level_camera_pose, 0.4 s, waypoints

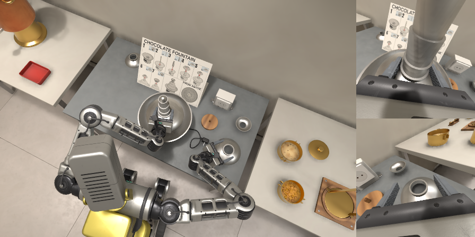R 269 1167 270, 84 38 40, 43 0 -90, 91. L -58 1041 440, 15 38 91, 99 0 -17, 70. Base. Camera 1263, 1 93 36, 100 -1 0
R567792317584538540543500410091 L486760360515538591599500483070 B500500500

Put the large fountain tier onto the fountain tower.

L486761360515538591599500483060
